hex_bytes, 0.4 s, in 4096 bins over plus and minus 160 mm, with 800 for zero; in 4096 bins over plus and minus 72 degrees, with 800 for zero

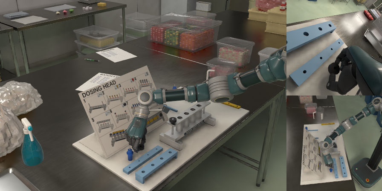R -26 828 1120, 0 100 -1, -41 -1 -91, 14, tips 17 26 107, 17 66 108, 6 44 68, -10 40 61, -21 40 55. Base. Camera 861, -1 45 89, 100 1 0

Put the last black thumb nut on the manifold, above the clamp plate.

8B35A35677FE7F995CFFF8008008008008008008008017DB80280B7CD7F68077DF800800800
